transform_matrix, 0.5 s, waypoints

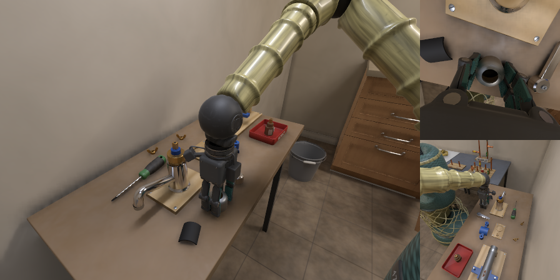R 544 -13 801, 0 0 -100, 1 -100 0, 50. Camera 351 297 1199, 49 -70 -52, -82 -58 0
matrix: 1.000 0.012 0.005 0.544 0.012 -1.000 -0.002 -0.013 0.005 0.002 -1.000 0.801; gripper: 0.050

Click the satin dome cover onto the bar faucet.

matrix: 1.000 0.012 0.004 0.544 0.012 -1.000 -0.003 -0.013 0.004 0.003 -1.000 0.815; gripper: 0.040
